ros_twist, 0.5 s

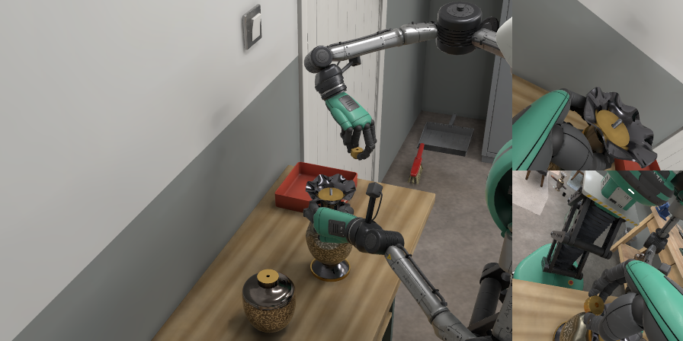R 443 -132 290, 0 1 -100, -92 39 1, 19, tips 16 30 124, 24 65 125, 7 64 125, -10 43 56, -22 42 51. L 474 -44 189, 33 -89 -30, -94 -34 0, 39, tips 15 -19 124, 24 -72 126, 7 -74 125, -10 -43 56, -22 -42 51. Base. Camera 37 1178 1094, 38 -76 -53, -90 -42 -5

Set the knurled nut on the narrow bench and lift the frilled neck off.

right_twist: {linear: {x: -0.036, y: -0.097, z: -0.080}, angular: {x: -0.01, y: 0.01, z: -1.24}}
right_gripper: {position: 0.004}
right_thumb: {thumb_x: 0.000, thumb_y: 0.000, thumb_z: 0.000}
right_index: {index_x: 0.000, index_y: 0.000, index_z: 0.000}
right_middle: {middle_x: 0.000, middle_y: 0.000, middle_z: 0.000}
right_ring: {ring_x: 0.000, ring_y: 0.000, ring_z: 0.000}
right_little: {little_x: 0.000, little_y: 0.000, little_z: 0.000}
left_twist: {linear: {x: 0.001, y: 0.014, z: 0.141}, angular: {x: 0.00, y: -0.01, z: -0.02}}
left_gripper: {position: 0.024}
left_thumb: {thumb_x: 0.002, thumb_y: 0.000, thumb_z: 0.001}
left_index: {index_x: 0.000, index_y: 0.000, index_z: 0.000}
left_middle: {middle_x: 0.000, middle_y: 0.000, middle_z: 0.000}
left_ring: {ring_x: 0.000, ring_y: 0.000, ring_z: 0.000}
left_little: {little_x: 0.000, little_y: 0.000, little_z: 0.000}
cmd_vel: {linear: {x: 0.000, y: 0.000}, angular: {z: 0.000}}
